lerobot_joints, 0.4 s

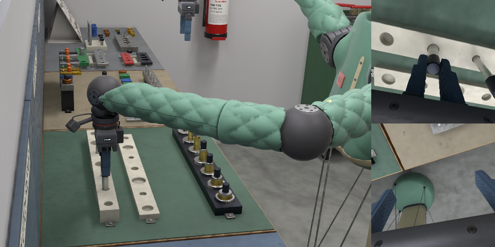R joints -19 124 27 118 -59 79 -142, 623 -401 305, 0 0 -100, 0 -100 0, 110. L joints 92 42 -92 81 -89 89 -136, 917 288 94, 0 0 -100, 9 -100 0, 17. Torso joints 602. Base. Camera 922 1613 737, -15 -92 -36, -99 14 5
{"right_j1.pos": -18.7, "right_j2.pos": 124.1, "right_j3.pos": 27.1, "right_j4.pos": 117.5, "right_j5.pos": -59.4, "right_j6.pos": 79.2, "right_j7.pos": -141.7, "right_grip.pos": 100, "left_j1.pos": 91.8, "left_j2.pos": 41.9, "left_j3.pos": -91.9, "left_j4.pos": 81.2, "left_j5.pos": -88.9, "left_j6.pos": 89.3, "left_j7.pos": -135.7, "left_grip.pos": 16, "t1.pos": 601.5, "forward.pos": 0.0, "left.pos": 0.0, "turn_left.pos": 0.0}

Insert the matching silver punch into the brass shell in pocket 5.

{"right_j1.pos": -18.5, "right_j2.pos": 124.1, "right_j3.pos": 27.2, "right_j4.pos": 117.5, "right_j5.pos": -59.2, "right_j6.pos": 79.4, "right_j7.pos": -141.7, "right_grip.pos": 100, "left_j1.pos": 95.4, "left_j2.pos": 42.1, "left_j3.pos": -92.0, "left_j4.pos": 83.0, "left_j5.pos": -86.6, "left_j6.pos": 91.9, "left_j7.pos": -134.1, "left_grip.pos": 9, "t1.pos": 599.3, "forward.pos": 0.0, "left.pos": 0.0, "turn_left.pos": 0.0}
